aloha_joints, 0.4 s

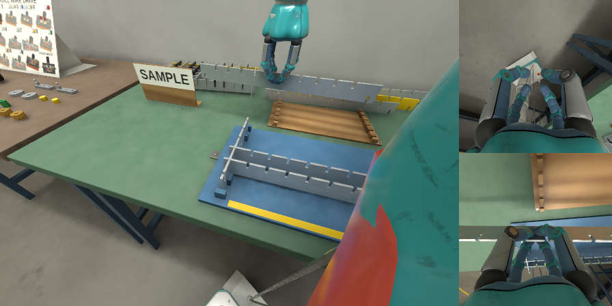R joints 35 88 -43 125 -96 81 68, 339 -405 133, 0 -2 -100, -93 37 -1, 2, tips 0 -9 122, 9 0 123, 0 7 123, -7 0 122. L joints 86 87 -95 120 -84 69 61, 381 373 165, 0 0 -100, 97 24 0, 27, tips 0 20 123, 20 0 123, 0 -20 123, -20 0 123. Torso joints 532. Base. Head -44 44. Camera 135 -57 270, 52 -50 -69, -70 -72 0
[1.493, 1.525, -1.665, 2.086, -1.474, 1.207, 1.062, 0.22, 0.000, 0.020, 0.123, 0.020, 0.000, 0.123, 0.000, -0.020, 0.123, -0.020, 0.000, 0.123, 0.604, 1.543, -0.747, 2.179, -1.672, 1.421, 1.179, 0.02, 0.000, -0.009, 0.122, 0.009, 0.000, 0.123, 0.000, 0.007, 0.123, -0.007, 0.000, 0.122, 0.532, 0.000, 0.000, 0.000, -0.769, 0.767]

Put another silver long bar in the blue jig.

[1.493, 1.525, -1.665, 2.086, -1.474, 1.207, 1.062, 0.22, 0.000, 0.021, 0.123, 0.020, 0.000, 0.123, 0.000, -0.020, 0.123, -0.020, 0.000, 0.124, 0.639, 1.481, -0.763, 2.182, -1.690, 1.457, 1.034, 0.00, 0.000, 0.008, 0.111, -0.018, 0.000, 0.102, 0.001, -0.020, 0.102, 0.017, 0.000, 0.103, 0.532, 0.000, 0.000, 0.000, -0.769, 0.767]
